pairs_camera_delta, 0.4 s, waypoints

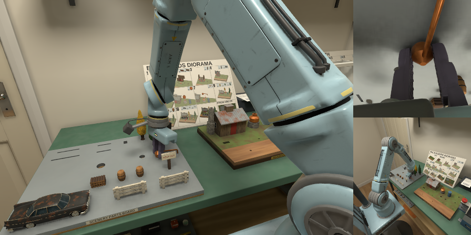R -65 107 613, -8 95 30, 61 29 -74, 21. Base. Camera 370, -3 -92 -39

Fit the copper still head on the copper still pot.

position x=+27 y=-54 z=-7 rotation rx=+0.1 ry=+0.0 rz=+0.0 grip=-4
